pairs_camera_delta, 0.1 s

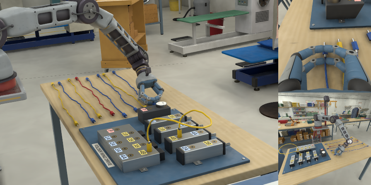R 66 44 1941, 30 84 -44, -94 17 -31, 0, tips 18 -7 133, 18 5 133, -18 9 131, -18 -8 131. Base. Camera 661, -7 -95 -31

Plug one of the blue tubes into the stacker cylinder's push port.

position x=-1 y=-9 z=-4 rotation rx=-0.2 ry=+0.0 rz=+0.0 thumb thumb_x=+0 thumb_y=+5 thumb_z=-2 index index_x=+0 index_y=-4 index_z=-3 middle middle_x=+0 middle_y=-1 middle_z=-1 ring ring_x=+0 ring_y=+1 ring_z=-1 | base forward=+0 left=+0 turn_left=+0.0
